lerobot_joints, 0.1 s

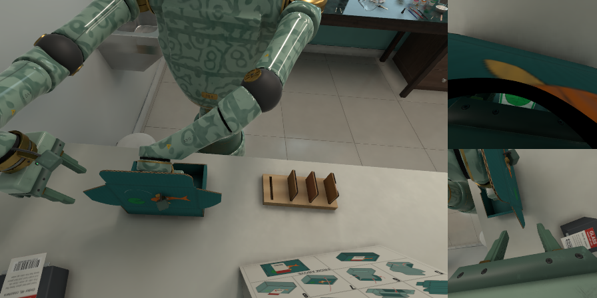R joints 84 16 -48 47 122 -140 -21, 610 -186 228, -11 21 -97, 98 18 -7, 60. L joints 90 -9 -123 55 124 -71 92, 505 -43 15, 0 0 -100, 19 -98 0, 80. Torso joints 346. Base. Camera 759 158 682, -57 -8 -82, -21 98 5
{"right_j1.pos": 84.2, "right_j2.pos": 15.9, "right_j3.pos": -48.2, "right_j4.pos": 46.7, "right_j5.pos": 122.2, "right_j6.pos": -140.0, "right_j7.pos": -21.0, "right_grip.pos": 54, "left_j1.pos": 90.4, "left_j2.pos": -8.8, "left_j3.pos": -122.7, "left_j4.pos": 55.1, "left_j5.pos": 124.3, "left_j6.pos": -71.4, "left_j7.pos": 92.3, "left_grip.pos": 72, "t1.pos": 345.9, "forward.pos": 0.0, "left.pos": 0.0, "turn_left.pos": 0.0}

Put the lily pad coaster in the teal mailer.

{"right_j1.pos": 84.4, "right_j2.pos": 15.7, "right_j3.pos": -48.1, "right_j4.pos": 46.2, "right_j5.pos": 122.1, "right_j6.pos": -140.0, "right_j7.pos": -21.2, "right_grip.pos": 54, "left_j1.pos": 90.1, "left_j2.pos": -8.6, "left_j3.pos": -122.7, "left_j4.pos": 55.4, "left_j5.pos": 123.6, "left_j6.pos": -70.5, "left_j7.pos": 92.0, "left_grip.pos": 68, "t1.pos": 345.5, "forward.pos": 0.0, "left.pos": 0.0, "turn_left.pos": 0.0}
